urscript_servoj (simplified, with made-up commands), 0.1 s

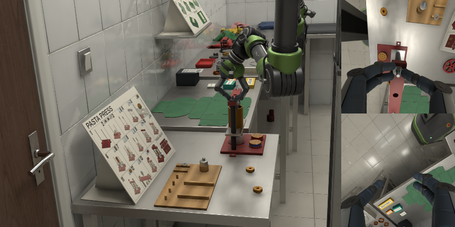R joints 88 9 117 -20 -91 -153, 62 -678 1110, 0 0 -100, 51 86 0, 64, tips 0 -41 145, 12 40 147, -12 40 147. L joints -69 -1 108 -37 -90 -116, 285 -126 991, 1 0 -100, 100 1 1, 11, tips 0 14 131, 12 -13 134, -12 -15 134. Torso joints 787. Base. Camera 37 1556 1522, 26 -91 -32, -96 -26 -7
right: servoj([1.5300, 0.1578, 2.0399, -0.3567, -1.5869, -2.6789])
right: rq_move(127)
right: set_thumb([0.000, -0.041, 0.145])
right: set_index([0.012, 0.040, 0.147])
right: set_middle([-0.012, 0.040, 0.147])
left: servoj([-1.2059, -0.0200, 1.8767, -0.6511, -1.5666, -2.0217])
left: rq_move(233)
left: set_thumb([0.000, 0.014, 0.131])
left: set_index([0.012, -0.013, 0.134])
left: set_middle([-0.012, -0.015, 0.134])
set_torso([0.787])
set_base([0.000, 0.000, 0.0000])

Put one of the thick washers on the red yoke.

right: servoj([1.5294, 0.1584, 2.0390, -0.3574, -1.5870, -2.6785])
right: rq_move(126)
right: set_thumb([0.000, -0.041, 0.146])
left: servoj([-1.2056, -0.0198, 1.8741, -0.6500, -1.5659, -2.0210])
left: rq_move(55)
left: set_thumb([0.000, 0.069, 0.147])
left: set_index([0.012, -0.064, 0.149])
left: set_middle([-0.012, -0.064, 0.149])
set_base([0.000, 0.000, -0.0002])
